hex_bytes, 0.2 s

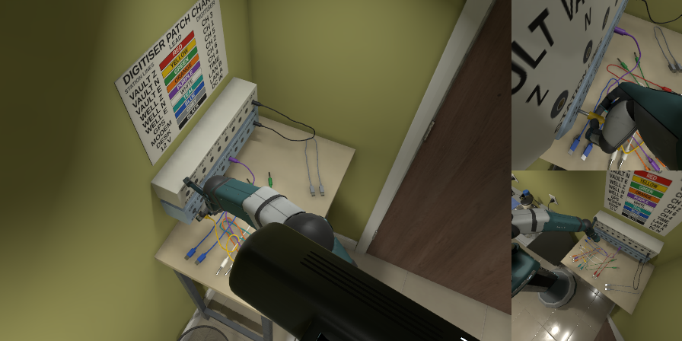R -206 1031 542, -57 78 -26, 46 56 69, 2, tips 18 34 106, 19 56 108, 7 45 63. Base. Camera 2004, -3 82 57, 100 4 0

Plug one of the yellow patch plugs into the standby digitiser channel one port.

86C7F582D80082582CFFF800800800800800800800800800800800800
